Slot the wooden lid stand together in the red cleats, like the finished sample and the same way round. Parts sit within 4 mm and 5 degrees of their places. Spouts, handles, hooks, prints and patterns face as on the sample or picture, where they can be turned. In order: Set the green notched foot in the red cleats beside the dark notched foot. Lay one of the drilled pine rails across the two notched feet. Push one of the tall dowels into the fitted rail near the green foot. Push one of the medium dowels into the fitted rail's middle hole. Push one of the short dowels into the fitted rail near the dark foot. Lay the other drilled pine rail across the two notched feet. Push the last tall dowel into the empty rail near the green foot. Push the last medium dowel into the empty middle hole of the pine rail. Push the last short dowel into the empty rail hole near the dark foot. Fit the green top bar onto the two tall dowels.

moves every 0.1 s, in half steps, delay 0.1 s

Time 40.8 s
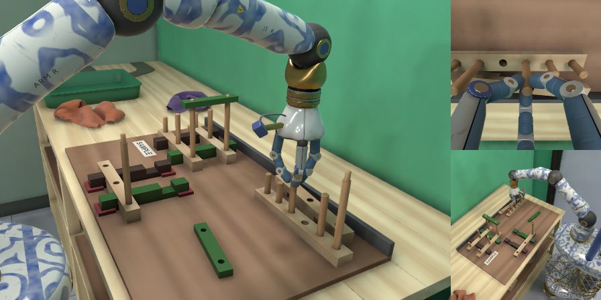C523 R535593425500600501502499600007t500490646i511507646m490505646e468511382

R498462500t500520487i474484479m527485479
R486456502
R470458506
R441466515t500521486i473484478m528485478
R412476522
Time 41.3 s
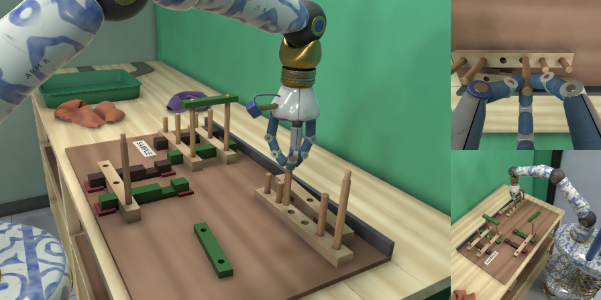C523 R530584426501600501502499600006t500490646i511507646m490505646e465507381

R396484526
R392490527i472483477m528484477
R394494527m529484477
R396496526t500522486
R396496524
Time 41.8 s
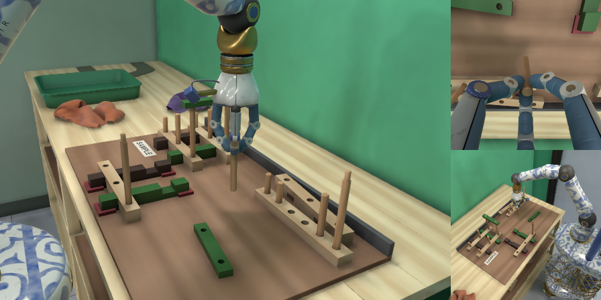C523 R503581434501600501502499600006t500490645i511507646m490505646e449492380

R394496525
R394494527
R396494526
R396496526
R396496526
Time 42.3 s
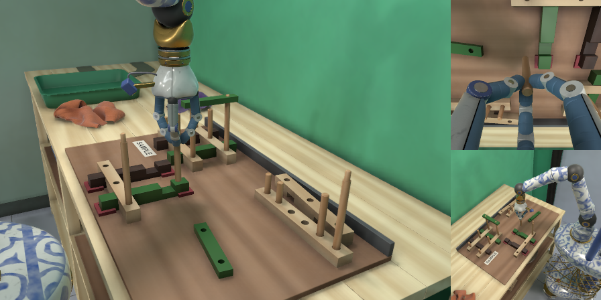C523 R474580441501600501502499600006t500490645i511507646m490505646e434484378

R396498526
R400500526
R410506523
R422512519
R449520512
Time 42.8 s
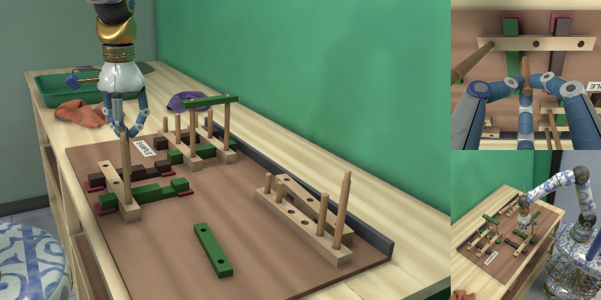C523 R447581447501600501502499600006t500490645i511507646m490505646e424481378

R473524507
R488518503
hold
hold
hold
R500504498504500502500
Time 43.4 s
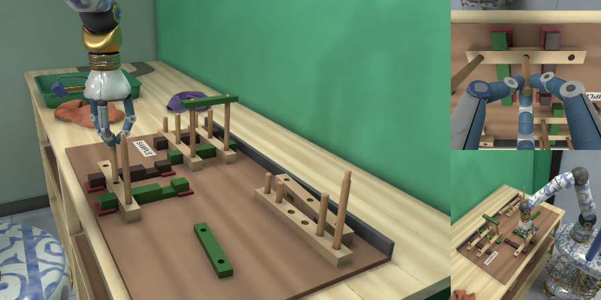C523 R441585449500600501502499600006t500490645i511507646m490505646e423482380

R500510496506500501500
R502512498
R502512500t500521487i471483476m529485477
R500514500
R500514498
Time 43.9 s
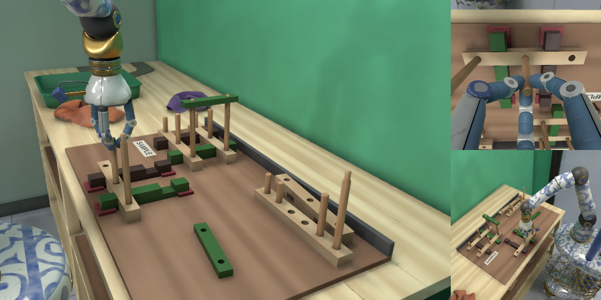C523 R442587449499600503502497600006t500490645i511507646m490505646e424482380

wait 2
R500506500
hold
Rt500516490i477486483m523488484
Rt500506497i492495495m509496495
Rt500499500i501500500m499500500
Rt500499500i501501500m499501500
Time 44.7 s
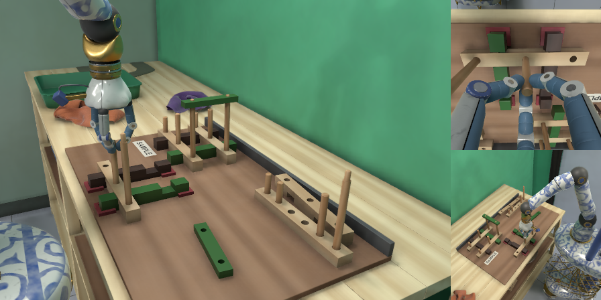C523 R442588448500600504502496600008t500489646i511507646m490506646e424482380

Rt500498500i501501500m499501500
Rt500498500i501501500m499501500
Rt500497500i502501500m497502500
Ri502501500
R500498500t500498500
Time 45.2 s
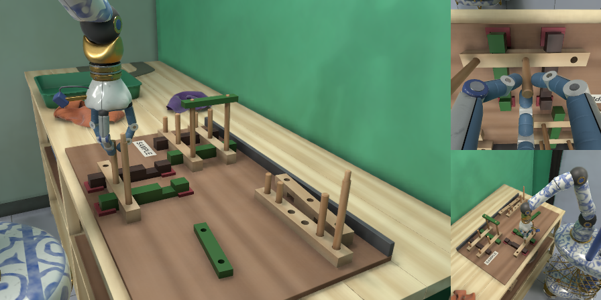C523 R442589448499600503502497600014t500486646i514509646m487507646e424482381

Rt500498500m498501500
R500496500t500498500
R498484500498500500500
R498468502496500498500t500498500i501500500
R498464502
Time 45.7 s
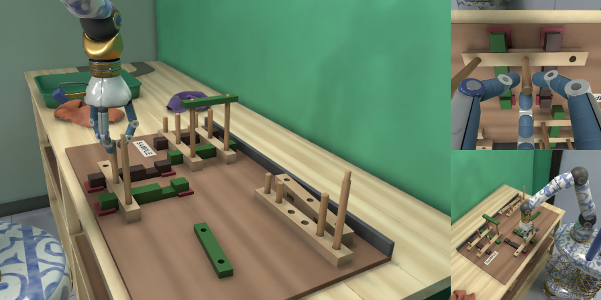C523 R441587448499600502502498600019t500483646i515509646m485509646e424482380

R500472502t500499501
R502484502498500500500
R500494500
hold
hold
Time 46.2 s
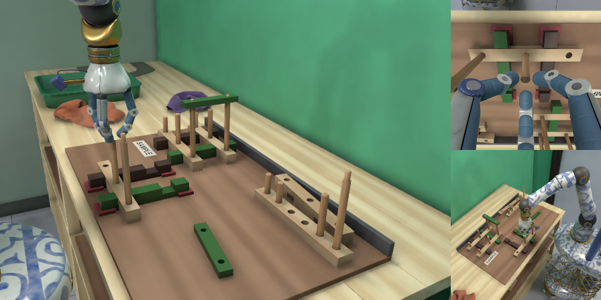C523 R441581449500600501502499600020t500482647i516509646m485509646e422481379

Rt500503500i498499501m502499501
Rt500505500i496498501m504498501
Rt500506500i496498500m504498500
Rt500506500i495497500m505497500
Rt500505500i495497500m505497500
Rt500506500i495497500m505497500
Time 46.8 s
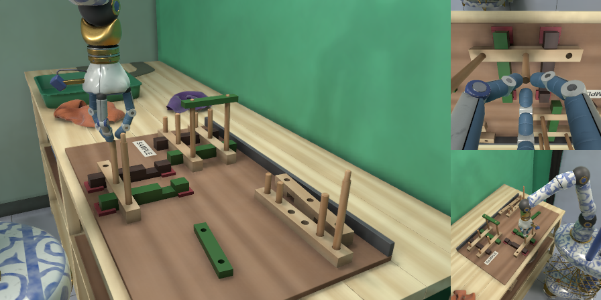C523 R441581449500600501502499600011t500488647i512507647m488507647e422481379

Rt500506500i495497500m505497500
Ri494497499m505497499
Rt500505497i493496496m507496496
R500504500t500505497i493496496m507496496
R500512500t500505497
